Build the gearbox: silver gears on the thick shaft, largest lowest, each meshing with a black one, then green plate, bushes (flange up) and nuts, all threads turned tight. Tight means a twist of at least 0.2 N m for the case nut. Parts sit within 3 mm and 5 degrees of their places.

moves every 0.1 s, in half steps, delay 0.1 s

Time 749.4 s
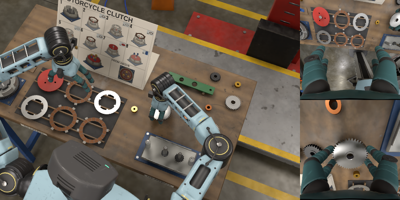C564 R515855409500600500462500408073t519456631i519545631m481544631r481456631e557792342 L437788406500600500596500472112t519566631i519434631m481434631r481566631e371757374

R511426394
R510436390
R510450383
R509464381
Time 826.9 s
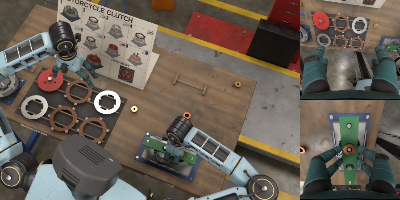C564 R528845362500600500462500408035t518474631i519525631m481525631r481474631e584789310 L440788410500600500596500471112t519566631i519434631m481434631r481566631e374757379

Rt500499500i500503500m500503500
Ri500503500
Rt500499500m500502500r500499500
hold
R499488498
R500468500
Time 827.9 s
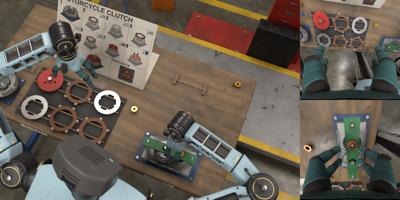C564 R529838365500600500458500409040t518472631i519528631m481527631r481473631e584787312 L440788410500600500596500471112t519566631i519434631m481434631r481566631e374757379

R525518615500536500500t500499500i500503500m500503500r500497500
R527532613502536499500
R526542612502536499500m500504501e465508564
R526548609503536498500e459510566
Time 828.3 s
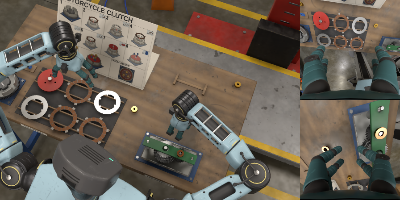C564 R533840384499600499441499419036t518473631i519525631m481526630r481475631e579788324 L440788410500600500596500471112t519566631i519434631m481434631r481566631e374757379

R524546603503534498500
R522542593504530499500
R517534572504524499500
R512524551504516499500
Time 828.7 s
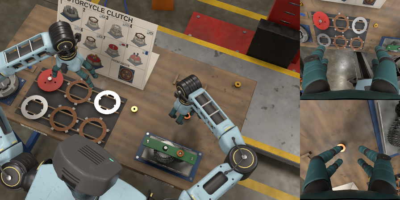C564 R537847400500600498427498431039t518472631i519527631m481528631r481473631e572790335 L440788410500600500596500471112t519566631i519434631m481434631r481566631e374757379

R508514529503510498500
hold
R502504503
hold
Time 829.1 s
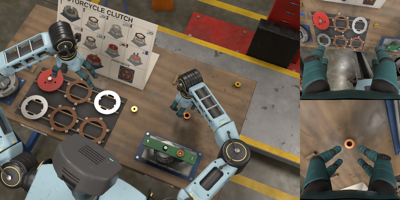C564 R539851409500600499421499439039t518472631i519527631m481528631r481473631e568791339 L440788410500600500596500471112t519566631i519434631m481434631r481566631e374757379

R499500498
hold
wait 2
R499512498
R500526500
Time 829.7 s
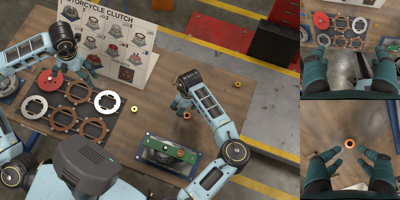C564 R539851410500600500421500439039t518472631i519527631m481528631r481473631e568791339 L440788410500600500596500471112t519566631i519434631m481434631r481566631e374757379

R500536500501502502500
R500536500
R499534498
R498530497
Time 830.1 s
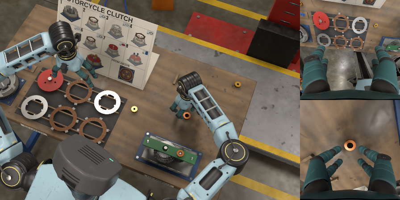C564 R539857410500600500420500439039t518472631i519527631m481528631r481473631e568794339 L440788410500600500596500471112t519566631i519434631m481434631r481566631e374757379

R499520496
R500510497
hold
Rt500504501i500496501m500495500r500504501
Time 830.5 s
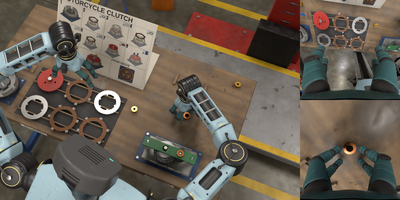C564 R539861410499600500420500440039t518472631i519527631m481528631r481473631e568795339 L440788410500600500596500471112t519566631i519434631m481434631r481566631e374757379

hold
Rt500504500i500496500m500495500r500505500
Rt500506500i500495500m500495500r500506500
Rt500506500i500494500m500495500r500506500
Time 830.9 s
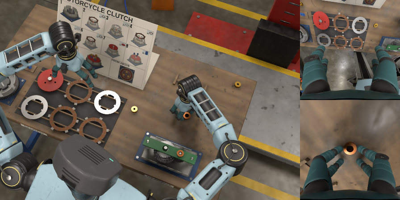C564 R539861410499600500420500440032t518476631i519524631m481524631r481476631e568795339 L440788410500600500596500471112t519566631i519434631m481434631r481566631e374757379

Rt500505500m500495500r500506500
Rt500500499i500500499m500495500r500506500
Ri500500499m500495500r500506500
Rm500495500r500506500
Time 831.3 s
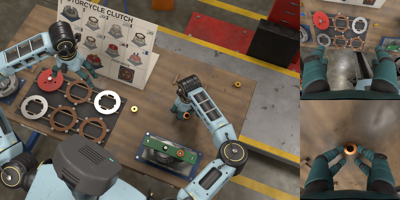C564 R539861410500600500420500440027t518479632i519522632m481518631r481483631e568795339 L440788410500600500596500471112t519566631i519434631m481434631r481566631e374757379

Rm500495500r500506500
Rm500495500r500506500
Rt500499501m500495500r500506500
Rm500495500r500506500
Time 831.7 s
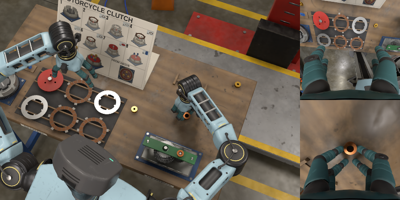C564 R539861410499600500420500440028t518478631i519523631m481513631r481489631e568795339 L440788410500600500596500471112t519566631i519434631m481434631r481566631e374757379

Rm500495500r500505500
Rm500495500
Rt500503499i500497500m500497499r500503499
Rt500507498i500492498m500493496r500508496
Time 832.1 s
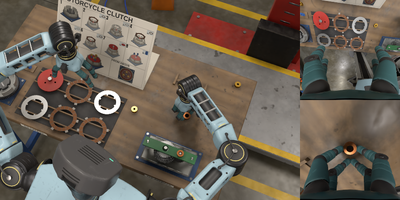C564 R539861410499600500420500440029t518477632i519523631m481508632r481494632e568795339 L440788410500600500596500471112t519566631i519434631m481434631r481566631e374757379

Rt500510497i500487496m500488494r500513493
Rt500510497i500486496m500487494r500514493
hold
R498494497i500486496m500488494
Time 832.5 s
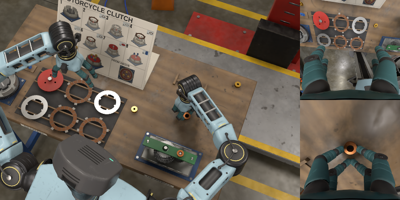C564 R539861410499600500420500440024t518480631i519521631m481507631r481496631e568795339 L440788410500600500596500471112t519566631i519434631m481434631r481566631e374757379

R497478495500498500500
R493458487500496500500
R483440466500488500500
R469430443500480500500
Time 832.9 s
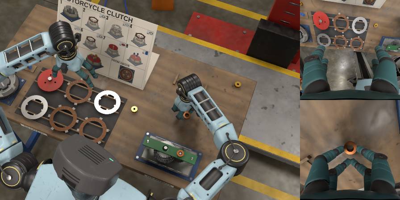C564 R538857409500600500421500438024t518480631i519521631m481507631r481496631e568794338 L440788410500600500596500471112t519566631i519434631m481434631r481566631e374757379

R456430421500472500500
R448434407499468498500
R443440400497466500500
R444446398497464500500
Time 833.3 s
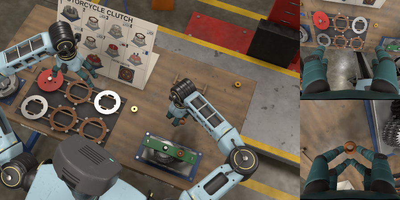C564 R532847398500600501430501428024t518480631i519521631m481507631r481496631e573790333 L440788410500600500596500471112t519566631i519434631m481434631r481566631e374757379

R442456394498464501500
R442464394498464501500
R443474400497466500500
R450484413496470501500e504490492
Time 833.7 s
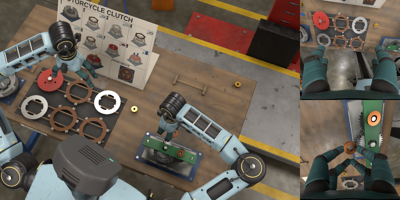C564 R521838379500600502449502414024t518480631i519521631m481507631r481496631e577787327 L440788410500600500596500471112t519566631i519434631m481434631r481566631e374757379

R463492435496476501500e502492496
R475496454497484502500e502496496
R486498473e500500500
hold
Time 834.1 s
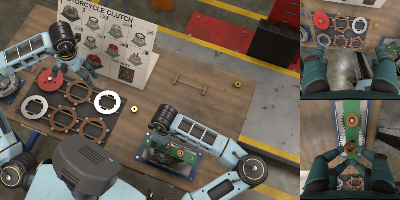C564 R515836368500600501460501408024t518480631i519521631m481507631r481496631e578786325 L440788410500600500596500471112t519566631i519434631m481434631r481566631e374757379

hold
hold
hold
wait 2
R500510500
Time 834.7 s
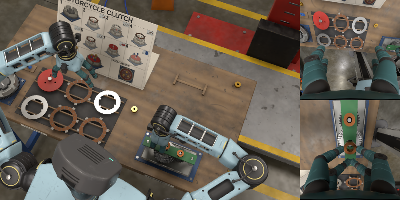C564 R514836367499600500461500408024t518480631i519521631m481507631r481496631e578786325 L440788410500600500596500471112t519566631i519434631m481434631r481566631e374756380

R500520500
R499528498
R499528498
R499526498
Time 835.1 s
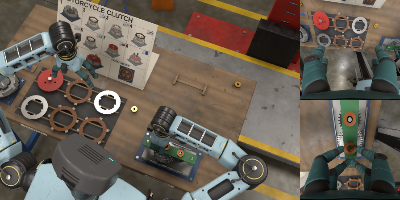C564 R514840368499600500461500408024t518480631i519521631m481507631r481496631e578787325 L440788410500600500596500471112t519566631i519434631m481434631r481566631e374756380

R499522498
R499514498
Rt500505499i500489497m500491496r500509496
Rt500502500i500496499m500497499r500503499
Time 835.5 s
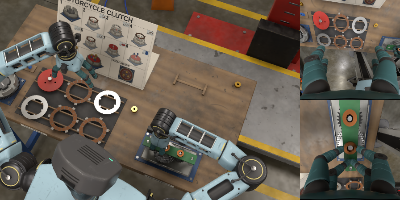C564 R514842368499600500461500408024t518481631i519521631m481507630r481496631e578789325 L440788410500600500596500471112t519566631i519434631m481434631r481566631e374756380

Rt500499500i500501500m500501500r500499500
Rt500497500i500503500m500503500r500496500
Rt500495500i500505500m500506501r500494501
Rt500488500i500511500m500521501r500475501
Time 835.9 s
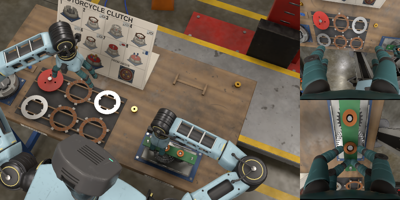C564 R514842368499600501461500408028t518479631i519523631m481508630r481495630e578789325 L440788410500600500596500471112t519566631i519434631m481434631r481566631e374756380

Rt500493500i500507500m500525501r500471501
Rt500499500i500502500m500527501r500469500
Rt500503500i500497500m500523501r500476500
Rm500506500r500497500
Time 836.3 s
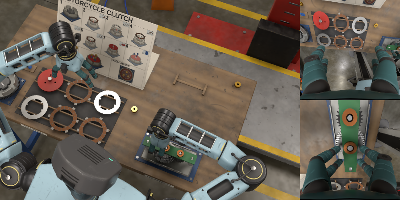C564 R514843368499600500461500408044t518470631i519530631m481526630r481473631e578789325 L440788410500600500596500471112t519566631i519434631m481434631r481566631e374756380

Rm500496501r500506501
Rm500492501r500509501
R499496498502498499500t500506500i500494500m500495501r500504501
R497480502500496497500t500512500i500488500m500488500r500512500
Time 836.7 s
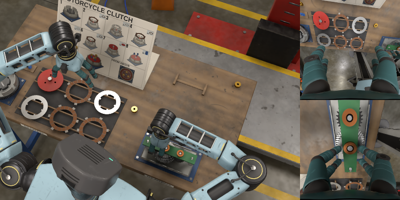C564 R514843368499600500461500408038t518473631i519527631m481530631r481471631e578789325 L440788410500600500596500471112t519566631i519434631m481434631r481566631e374756379

R493464510500488497500m500487500r500512500
R480460531499466498500t500505500i500494500r500512500
R466470556500444500500t500501499i500495498m500498499r500501499
R455488574500426500500t500506498i500489496m500492497r500507497
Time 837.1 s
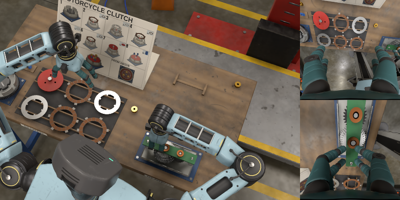C564 R513839370501600500468501405019t518484631i519519632m481519631r481481631e577787328 L440788410500600500596500471112t519566631i519434631m481434631r481566631e374756380

R452502584500418500500t500508497i500487495m500491496r500509496
R450514585500416500500t500501500i500499500m500498500r500501500
R450524585503414500500t500501500i500498500m500496500r500504500
R449532583503414500500t500495502i500507503m500504502r500497503
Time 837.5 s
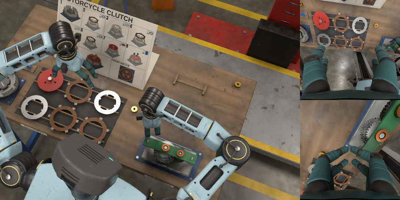C564 R504839385501600499519499402005t518488629i519510629m481512629r481487629e567787340 L440788410500600500596500471112t519566631i519434631m481434631r481566631e374756380

R449538583503414500500
R450542585503414500500t500497501
R450542585503416500500
R456540576503424500500
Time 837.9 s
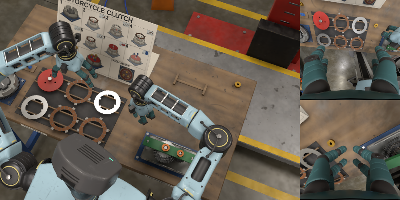C564 R497844398501600498560498420014t518485631i519515631m481515630r481485631e555790350 L440788410500600500596500471112t519566631i519434631m481434631r481566631e374756379

R462534564503434500500
R472524547504452502500
R482516530506466501500
R492508516
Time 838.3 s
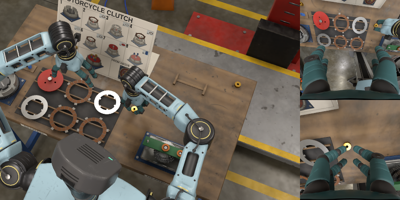C564 R489851411500600499588499452015t518485631i519515631m481515631r481485631e543792356 L440788410500600500596500471112t519566631i519434631m481434631r481566631e373756379

R499504506503492500500
hold
R500500497
hold
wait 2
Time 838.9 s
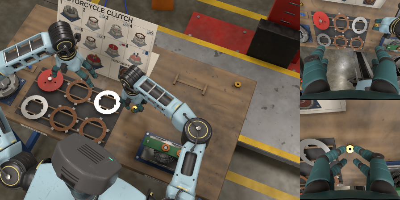C564 R488852413500600500590500457015t518485631i519515631m481515631r481485631e541792357 L440788410500600500596500471112t519566631i519434631m481434631r481566631e373756379

hold
hold
R503498498
R505498497
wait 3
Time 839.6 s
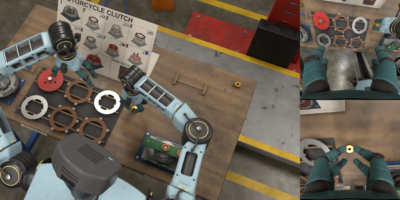C564 R489851413500600500590500457015t518485631i519515631m481515631r481485631e541792357 L440788410500600500596500471112t519566631i519434631m481434631r481566631e373756379

R502514499
R502528499
R500538497
R500538497
R500536497
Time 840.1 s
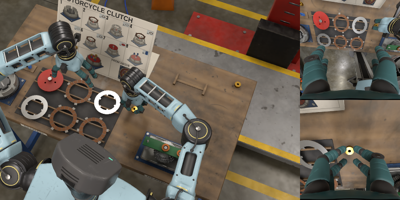C564 R489855413500600500590500457015t518485631i519515631m481515631r481485631e541794357 L440788410500600500596500471112t519566631i519434631m481434631r481566631e373756379

R502532499t500505500i500495500m500496501r500506500
R502522499
Ri500495500m500496500r500506500
Rt500505500i500495500m500494500r500506500
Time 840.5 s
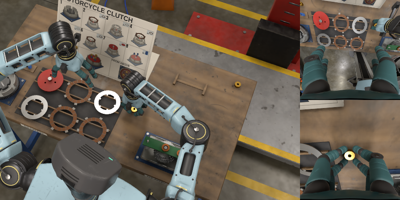C564 R489861413500600500590500457009t518488631i519513631m481513631r481488631e540797356 L440788410500600500596500471112t519566631i519434631m481434631r481566631e373756379

Rt500505500i500495500m500494500r500506500
Rt500505500i500495500
Ri500497500r500502500
Rt500504498i500493497m500494497r500507497
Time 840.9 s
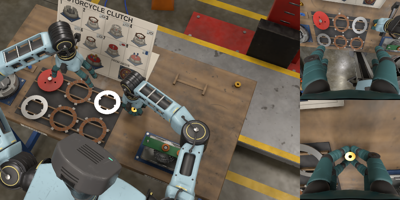C564 R489861413500600500590500457000t518492631i519509631m481508631r481493632e540797356 L440788410500600500596500471112t519566631i519434631m481434631r481566631e373756379

Rt500507497i500488495m500488495r500512495
Rt500509496i500485493m500485493r500516493
R502496496
R503476493500496500500r500514493
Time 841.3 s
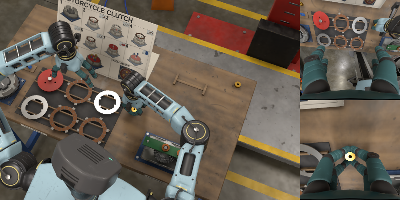C564 R489861413500600500590500457000t519495631i519506631m481506631r481495631e540797356 L440788410500600500596500471112t519566631i519434631m481434631r481566631e373756379

R505452489500486500500
R512442479500460500500
R518446467500434500500
R524460458500416500500
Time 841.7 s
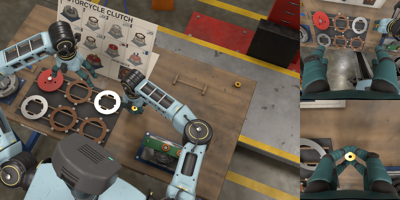C564 R490856412500600500594500465000t519495631i519506631m481506631r481495631e542794356 L440788410500600500596500471112t519566631i519434631m481434631r481566631e373756379

R525468453500408500500
R527474451499404498500
R527474451499402498500
R527474451497402500500
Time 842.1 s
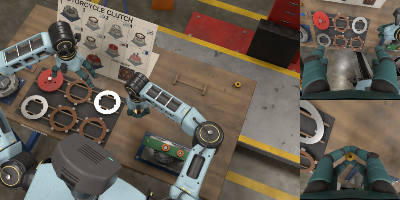C564 R493850404500600501599500516000t519495631i519506631m481506631r481495631e550791353 L440788410500600500596500471112t519566631i519434631m481434631r481566631e373756379

R527474451497402500500
R527474451497404500500
R527476451497404500500
R527476451497404500500
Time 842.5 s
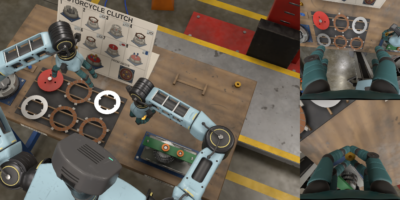C564 R498845396500600501574499567000t519495631i519506631m481506631r481495631e558789348 L440788410500600500596500471112t519566631i519434631m481434631r481566631e373756379

R527476451497404500500
R525474453500402500500
R525474453500402500500e533486471
R525474453499402498500e532484470 Le503498500
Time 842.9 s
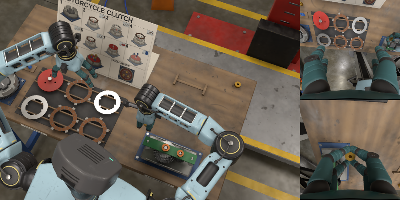C564 R502841388500600500527499596000t519495631i519506631m481506631r481495631e564787343 L440788410500600500596500471112t519566631i519434631m481434631r481566631e373756379

R525476453497404500500e531484468
R525478455497412500500 L500500497
R521480460497422500500
R517484468499440498500
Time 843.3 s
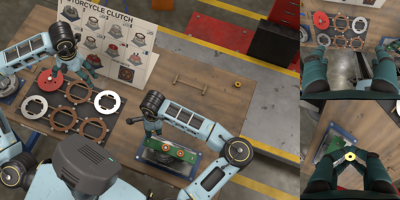C564 R506837381500600501471499596000t519495631i519506631m481506631r481495631e570784337 L440788410500600500596500471112t519566631i519434631m481434631r481566631e374756379

R512490479499458498500
R506494488500476500500
hold
hold
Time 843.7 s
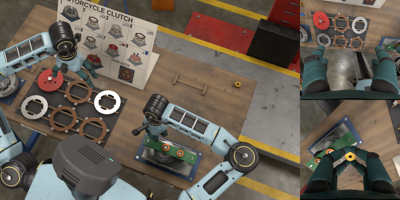C564 R509835377500600501444500583000t519495631i519506631m481506631r481495631e572784334 L440788410500600500596500471112t519566631i519434631m481434631r481566631e374757379

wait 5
R499498498
hold
hold
R489504491500492500500
R478510484500486500500
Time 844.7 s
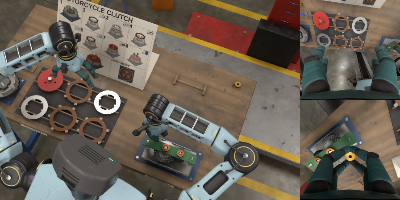C564 R509835377500600500443500582000t519495631i519506631m481506631r481495631e572784334 L440788410500600500596500471112t519566631i519434631m481434631r481566631e374756379

R470516475500478500500
R469516473500476500500
R475518479500480500500
R483518487
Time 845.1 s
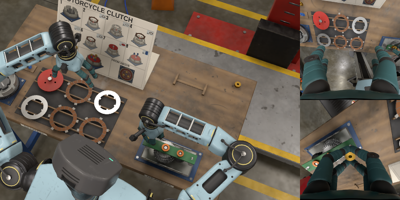C564 R505837374500600500436500577000t519495631i519506631m481506631r481495631e571785336 L440788410500600500596500471112t519566631i519434631m481434631r481566631e374756379

R493520493
R499518496500498500500
R500512497
hold
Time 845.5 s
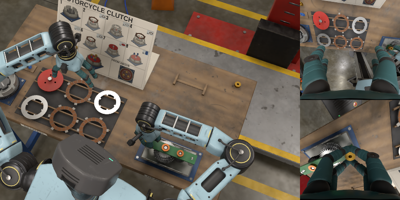C564 R502840372500600500431500572000t519495631i519506631m481506631r481495631e570786337 L440788410500600500596500471112t519566631i519434631m481434631r481566631e374756379

hold
hold
R500500497498546501500
R500500497498590501500
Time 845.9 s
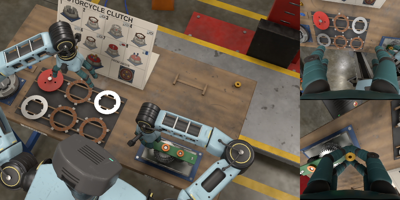C564 R503841372500600500431500573000t519495631i519506631m481506631r481495631e570787337 L440788410500600500596500471112t519566631i519434631m481434631r481566631e374756379

R500500497500624500500
R499500498500632500500
R499500498500634500500
R500500497501636502500e500494500
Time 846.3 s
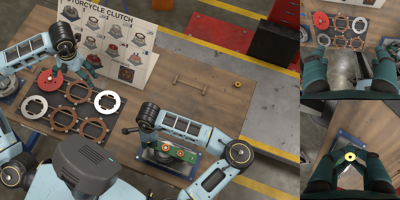C564 R503841372500600500494500600000t519495631i519506631m481506631r481495631e570787337 L440788410500600500596500471112t519566631i519434631m481434631r481566631e374757379

R500500497502636499500
R500500497502636499500
R500500497500636500500
R500500497501636502500
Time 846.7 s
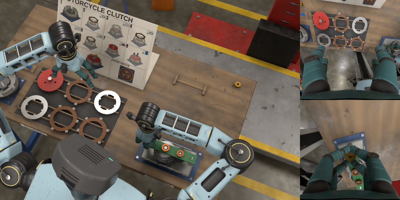C564 R502841372501600500560500580000t519495631i519506631m481506631r481495631e570786337 L440788410500600500596500471112t519566631i519434631m481434631r481566631e374756379

R500500497501636502500
R500500497500636500500
R500500497500636500500
R500500497500636500500
